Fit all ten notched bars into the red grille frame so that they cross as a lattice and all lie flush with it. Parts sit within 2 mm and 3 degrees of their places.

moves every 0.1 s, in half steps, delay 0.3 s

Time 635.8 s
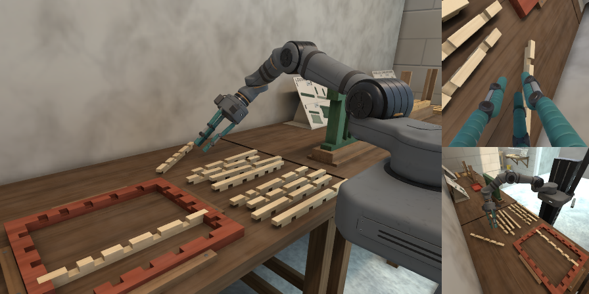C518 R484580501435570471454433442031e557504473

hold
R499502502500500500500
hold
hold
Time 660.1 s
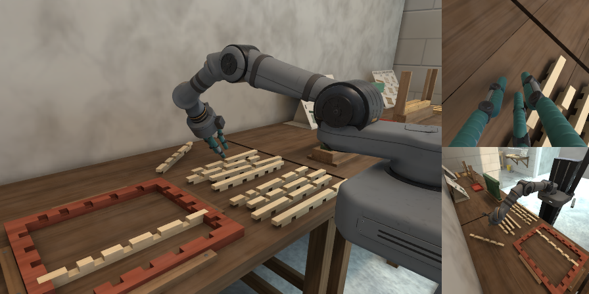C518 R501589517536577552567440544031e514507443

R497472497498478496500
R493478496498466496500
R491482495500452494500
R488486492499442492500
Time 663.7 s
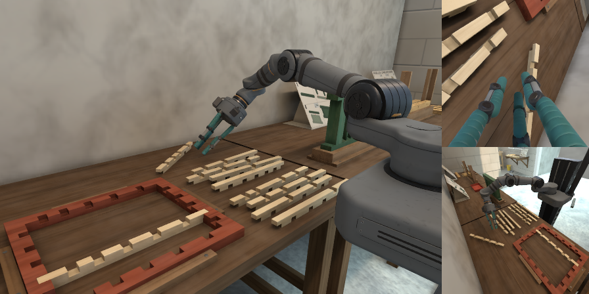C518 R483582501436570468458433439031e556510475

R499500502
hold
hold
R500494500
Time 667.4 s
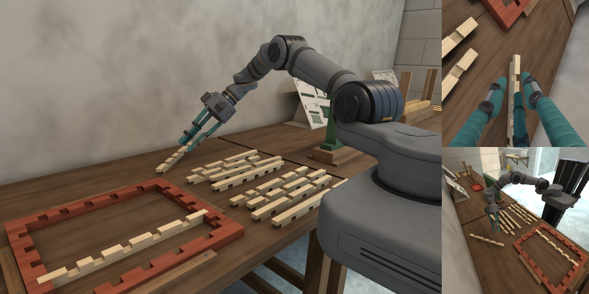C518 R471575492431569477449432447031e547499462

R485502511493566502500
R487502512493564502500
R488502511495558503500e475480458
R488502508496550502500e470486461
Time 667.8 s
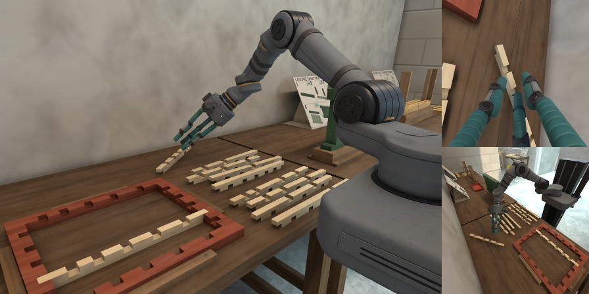C518 R467575494426567506433429477031e546485453

R492502509496548502500e459488462
R488500508497548503500
R487500510499548504500
R487498512499552504500
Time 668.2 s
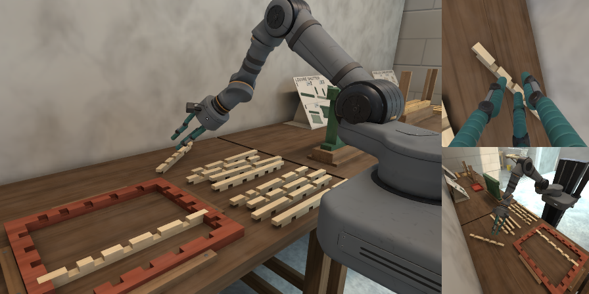C518 R465575496433567533432427510031e540480444

R487498515499558504500
R486498514500562506500
R487498512503562505500
R491498511503560505500
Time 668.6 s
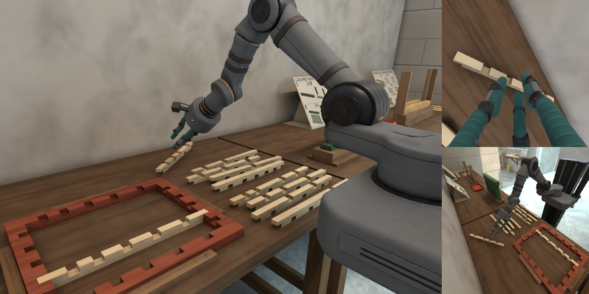C518 R463576497447566552443426535031e529478435

R491498511503560505500
R490500512503560505500
R488504511505560504500
R491506511505558504500
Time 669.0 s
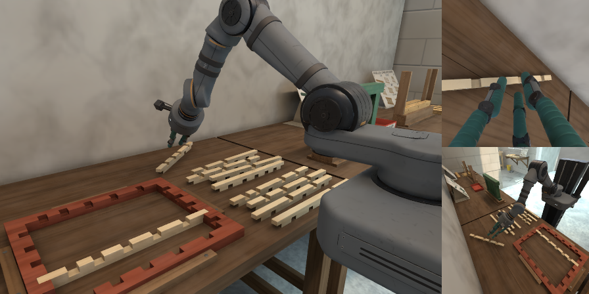C518 R460576499470565569466425556031e512482424

R492512509505554504500
R492516506505544504500
R493520502503532503500
R496520502503520503500
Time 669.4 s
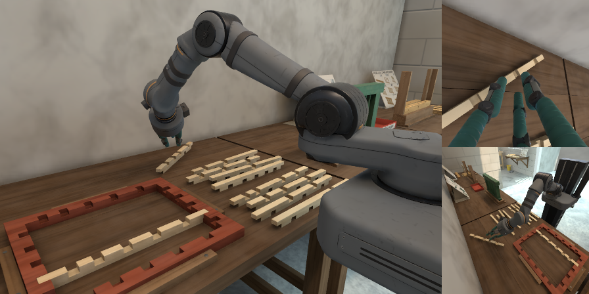C518 R458576501499564577495423564031e498494418

R499520502502512501500
R500518503
R499512502
R499506502
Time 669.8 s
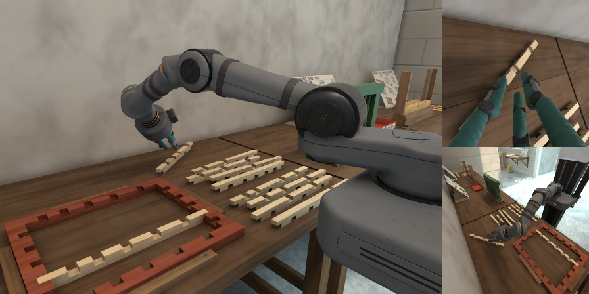C518 R456580502517563576513423562031e491512418

hold
R500500500
hold
hold
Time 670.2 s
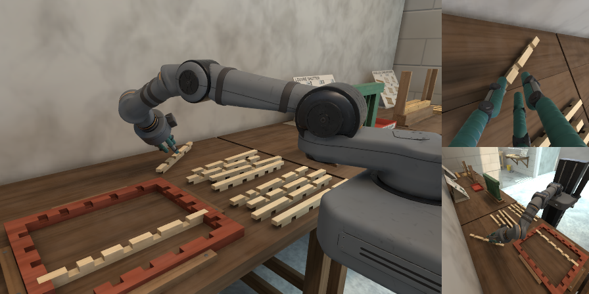C518 R456583502518563575515422561031e490516418

R495510496
R492520494502498501500
R494528495
R498528499
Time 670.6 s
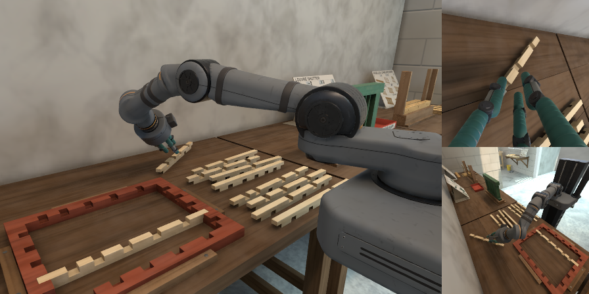C518 R456583502518563575515422561031e490516418

R500524500
R499518502
R500512500
R500506500
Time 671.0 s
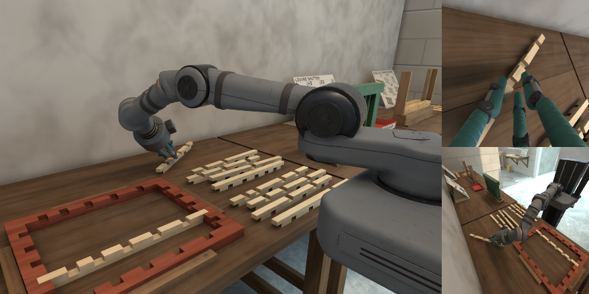C518 R455588501517563576514422561031e490519418

R500502500
hold
R500500500500500500490
hold
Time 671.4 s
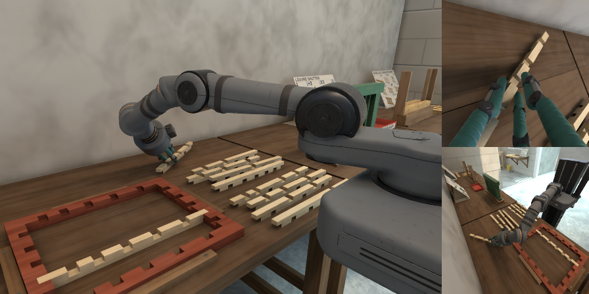C518 R455591501517563576514422561031e489522418

hold
hold
hold
hold
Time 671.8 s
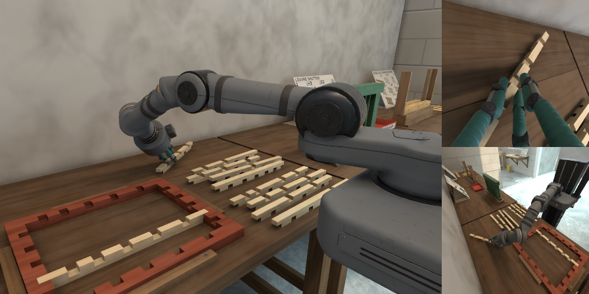C518 R455591501517563576514422561023e489522418

R500490500500500500487
R500476500
R500460500
R501454498
R508456494
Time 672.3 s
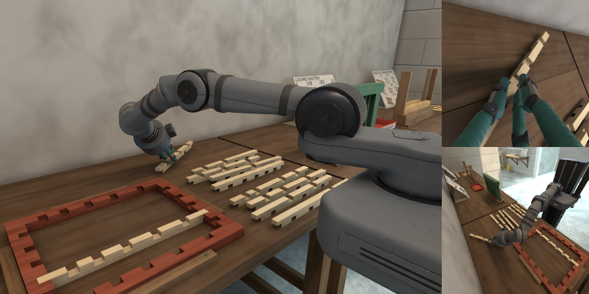C518 R455590501517563576514422561022e489521418

R518464489500504500500
R534472479500510500500
R550478469498514499500
R567482455500518497500
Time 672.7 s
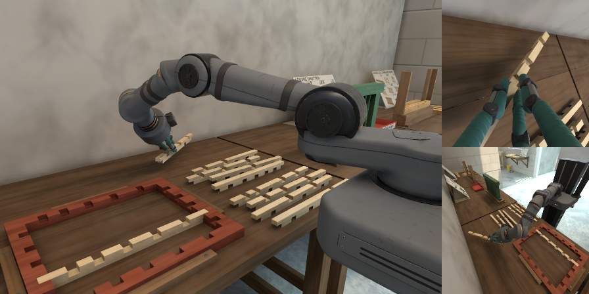C518 R456581500517563576515422561021e490513417

R585486446500524497500
R597492438500526497500
R604496434498528499500
R609500430498530499500
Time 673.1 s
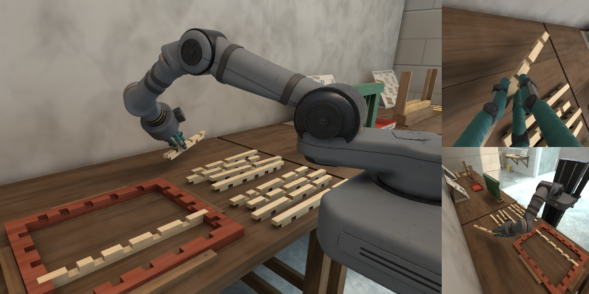C518 R468577493525563574521422559021e493501413

R609500430498532496500
R609502430498532496500
R608506432500532497500
R600514435500528497500
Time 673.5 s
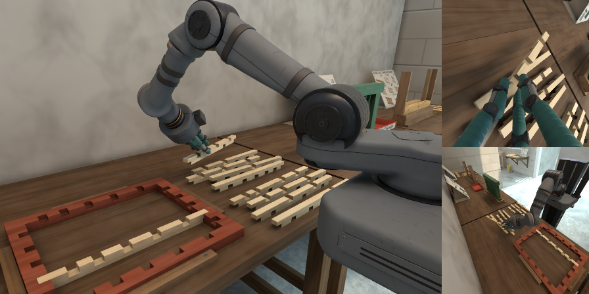C518 R490576479538563567532423555021e497489407

R592520442500526497500
R576528451498522499500
R559532461498518499500
R539536473498512499500
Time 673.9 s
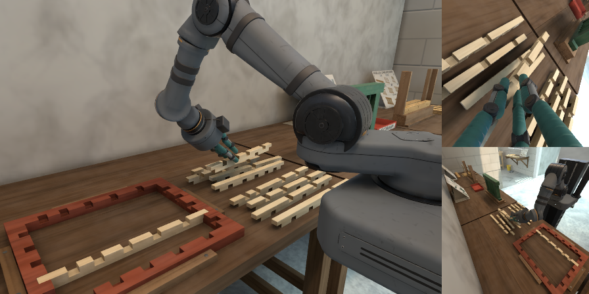C518 R512578465551563558542422547021e501482403

R523538483498508499500
R511530493
R503518500
R500508500
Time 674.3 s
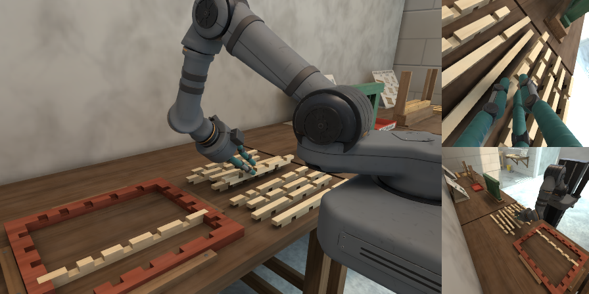C518 R523585457558563552546422543021e501484404

hold
hold
hold
hold
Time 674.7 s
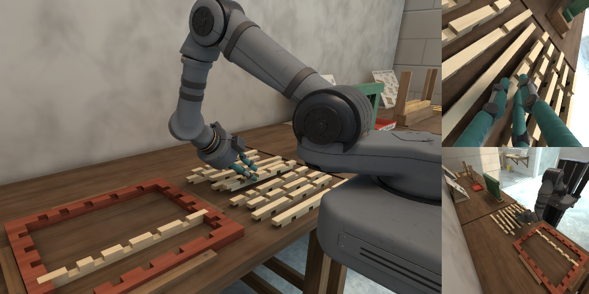C518 R524588457558563551547422543021e499487406

R500502500
R501506498
R501510498
R500512500
R500512500
R500512500
R500508500
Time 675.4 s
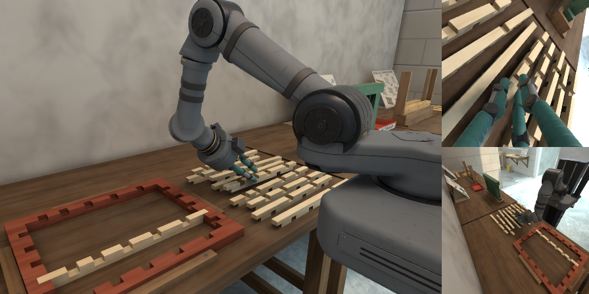C518 R524590457558563551547422543021e499488406

hold
hold
R500502500500500500510
hold
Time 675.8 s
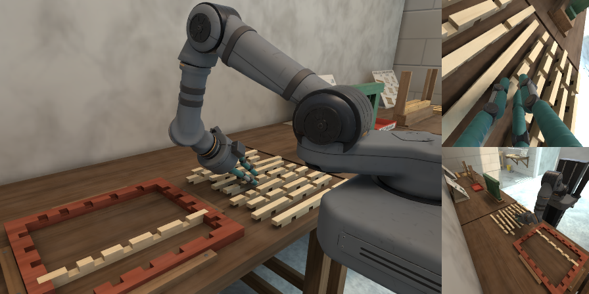C518 R524592457559563551546422542021e498490407

hold
hold
R500500500
hold
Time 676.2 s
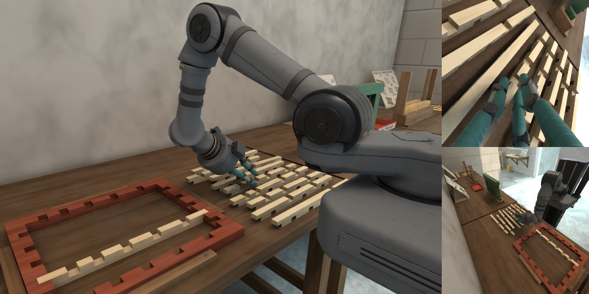C518 R524592457559563551547422542026e498490407

hold
R500490500
R500476500
R500462500
R500454500
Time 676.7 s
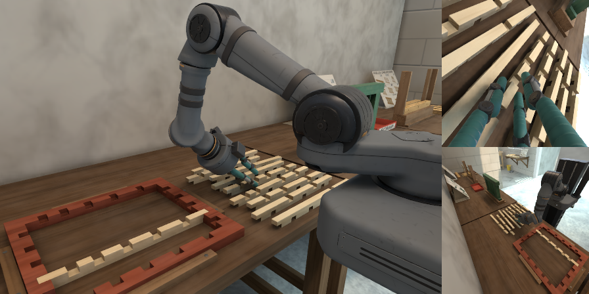C518 R524592457559563551547422542031e498490407

R496456505500494500500
R492462512500488500500
R486470522498478499500
R480478533500468500500
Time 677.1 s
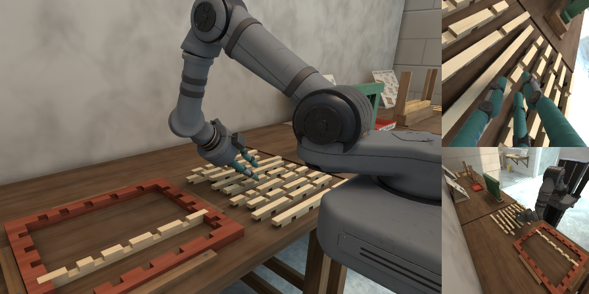C518 R524585457558563551547422542031e501484405

R471484543500454500500
R466488552500444500500
R464492558500436500500
R462496560500430500500
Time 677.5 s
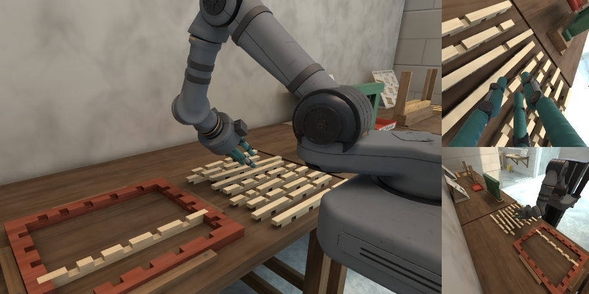C518 R521578461549563560539423550031e505478402

R462500554499428502500
R465502547497428503500
R473504538497432503500
R480502533497436503500
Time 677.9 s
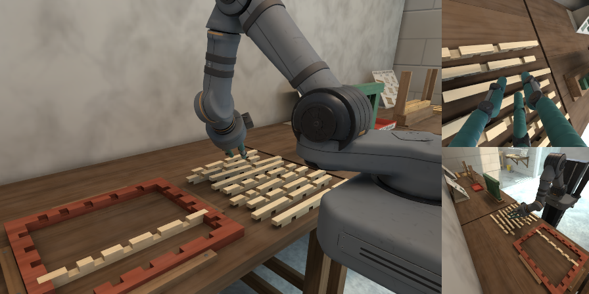C518 R513576474518563576512422562031e513473406

R485500527497436503500
R490500521499434504500e602502563
R497500516499432504500e605504558
R504500511499432502500e600506559
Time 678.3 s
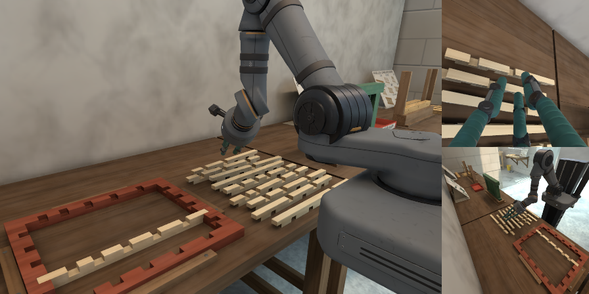C518 R508576482480564575482423561031e527471420

R510500503499432502500e594508559
R518500497499432502500e590512564
R526500491499432502500e586514568
R531500485499430502500
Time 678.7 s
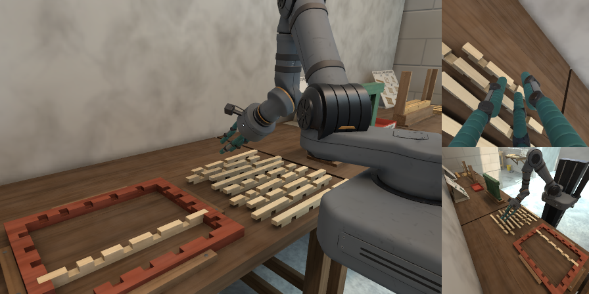C518 R506576486448564557456423546031e547471431

R538500474499428502500
R543500468499428502500
R549502461497428500500
R555504457497428500500
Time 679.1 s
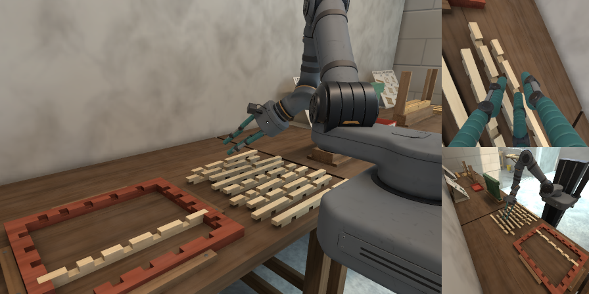C518 R511576484427564525439423519031e565473444

R556508456500430500500
R553512456500434500500
R547514461500446500500
R537516469500458500500
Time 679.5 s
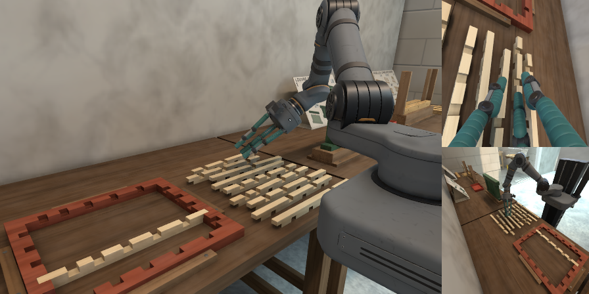C518 R521576476425564484437423486031e576479455

R525520477500470500500
R516522485498480499500
R506520492500490500500
R501516498500496500500
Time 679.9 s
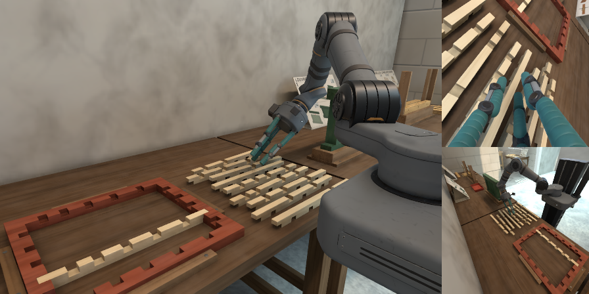C518 R531579468438564455448423462031e577487462

R500510500
hold
hold
hold
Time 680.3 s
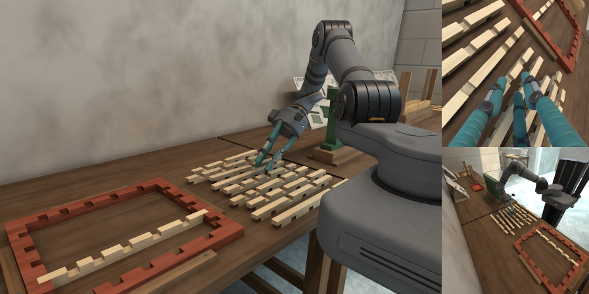C518 R533583466443564449452423457031e577491465

R507504504500502500500
R515508507
R513514506
R506518502
R500522500
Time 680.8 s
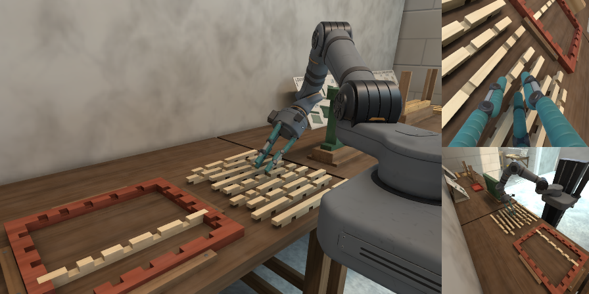C518 R534584466443564449452423458031e577492465

R500524500
R500522500
R500516500
R499510502
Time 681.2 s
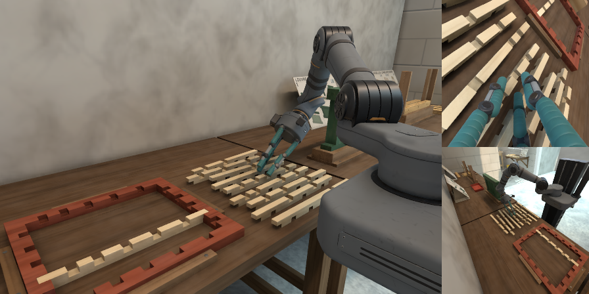C518 R535588467443564449452423458031e578495467

R499506502
hold
hold
R500500500500502500489
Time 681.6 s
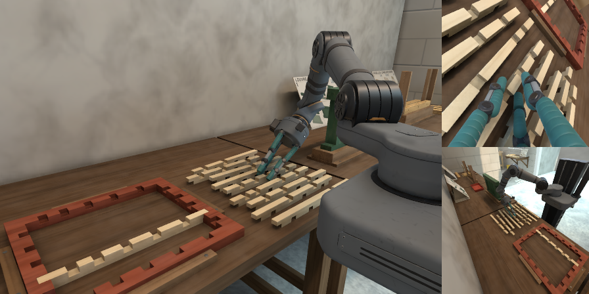C518 R535591467443564449452423458031e578497468

hold
hold
hold
hold
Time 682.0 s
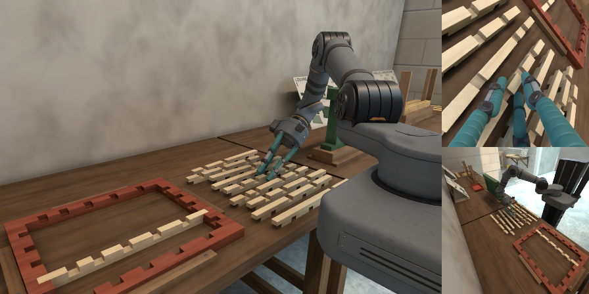C518 R535592467442564449451423458031e578498468

hold
R500488500500500500487
R501476498
R501462498
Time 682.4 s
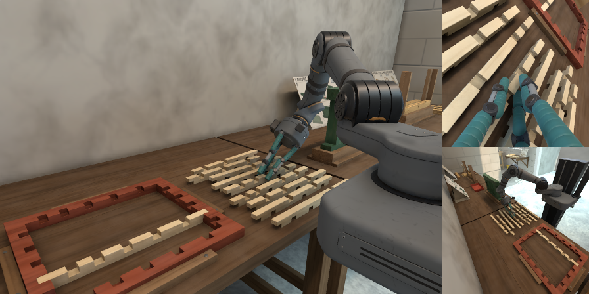C518 R535592467442564450451423458022e579497468

R498454499
R490456499500502500500
R481462497500504500500
R461470493499510502500
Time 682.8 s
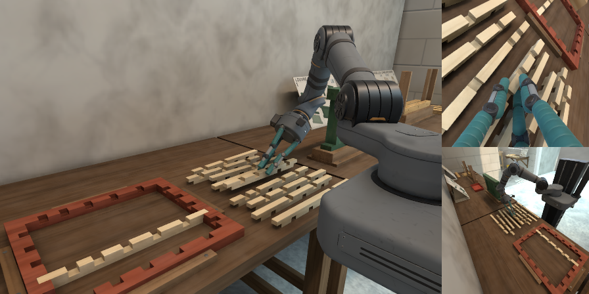C518 R536586467442565450451424458021e579494466

R441476492499518502500
R421482488500524500500
R404488484500530500500
R389492479500534500500
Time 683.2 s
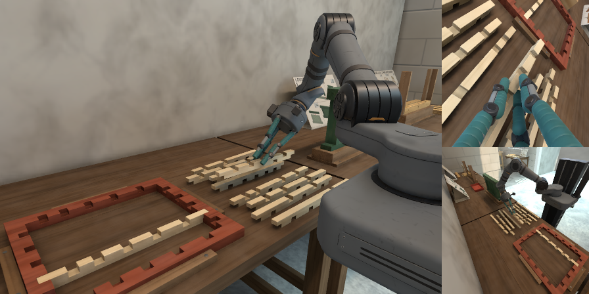C518 R529578466439564453449424461021e576487462

R385496475500538500500
R386498471500540500500
R391498468502540501500
R397498460502538501500
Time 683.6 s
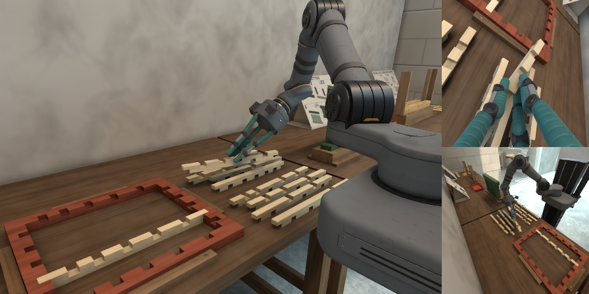C518 R508576462430565469441424474021e566479455

R404500455500538500500e419484428
R412500449500536500500e419486423
R417500443500536500500e418490417
R428500439500536500500e422490407
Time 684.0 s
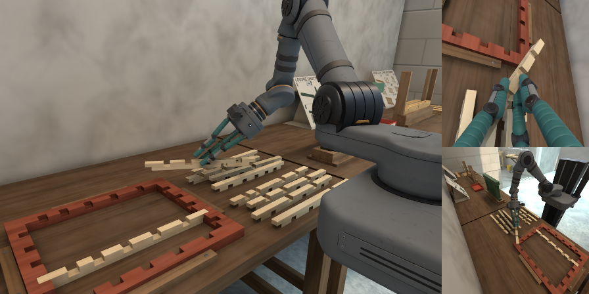C518 R485576454424564490436423492021e550473443

R435500434500534500500e427494391
R441500431500534500500e433498378
R446500428501534498500e440500367
R453500423501532498500e449500362
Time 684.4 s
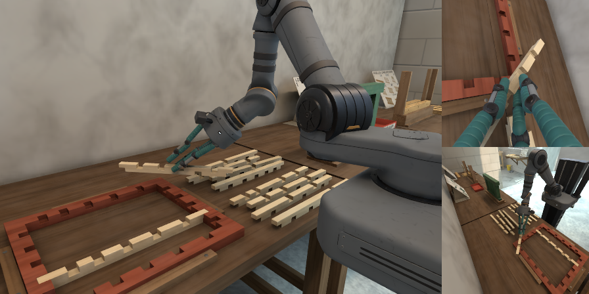C518 R468576442424564510437423509021e533471425

R457498421501532498500e460504353
R461498419501532498500e465502360
R463498416503532500500e462504368
R463500416502532501500e468508371
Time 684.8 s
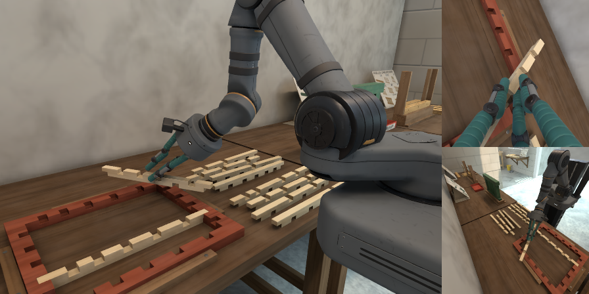C518 R457576426429565528440424525021e520471399

R466500416502532501500
R470506414500530500500
R472510421500526500500
R476514435502520501500
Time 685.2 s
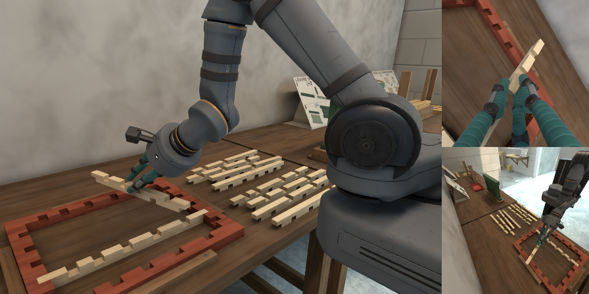C518 R450576409437564544448424538021e513472371

R483516449502516501500
R489518467500512500500
R493520481500508500500
R495520490
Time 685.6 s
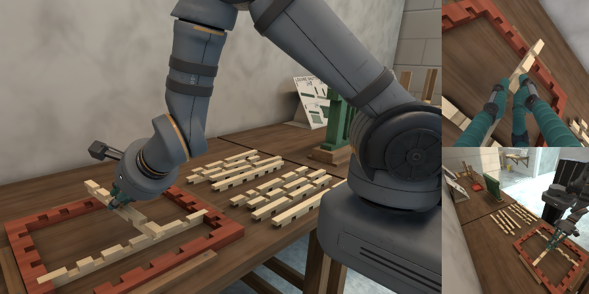C518 R445579393446564554455423546021e507475350

R498514496
R498506499
R499502502
hold
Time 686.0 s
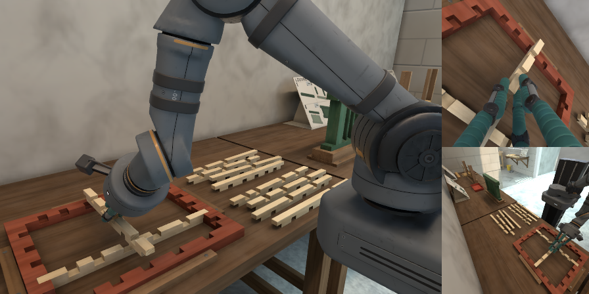C518 R444583389449564557457423548021e503480344

hold
hold
hold
hold
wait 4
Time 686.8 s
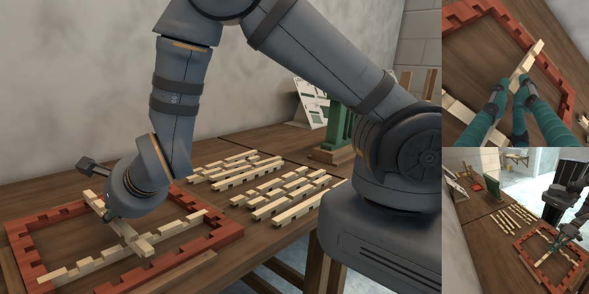C518 R443583389448564557457423548021e503481345

R501502496
R501504493502500501500
R499504492503500503500
R500504494
R500504497
R500508500
R500510500
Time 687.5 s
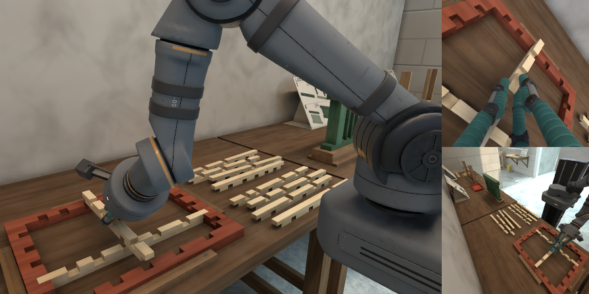C518 R443584388448563557458423547021e502482343

R500512500
R500512500
R500512500
R500510500
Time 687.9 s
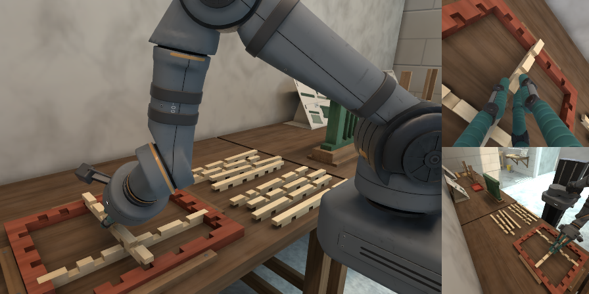C518 R443586387448563557458422547021e501483343

R498508499
R498506499
R498504499
R502504501
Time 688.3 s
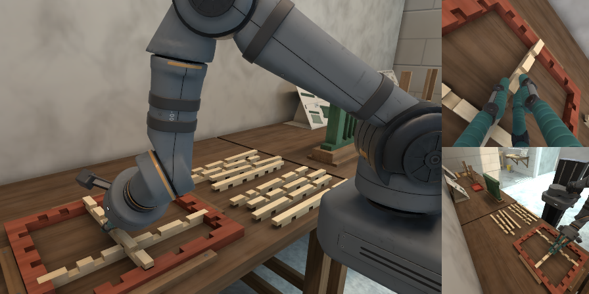C518 R443588388448563557458422547021e500485343

R503506503
R502510501
R500510500
R500510500
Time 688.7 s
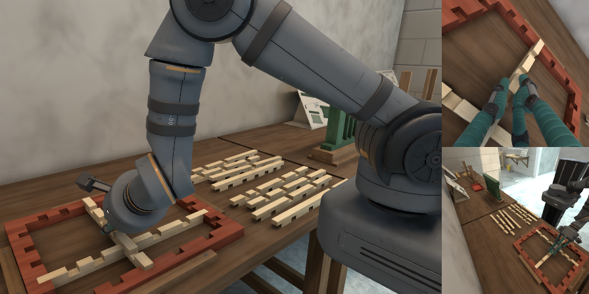C518 R443589387448563558458422547021e499486343

R500510500
hold
hold
hold
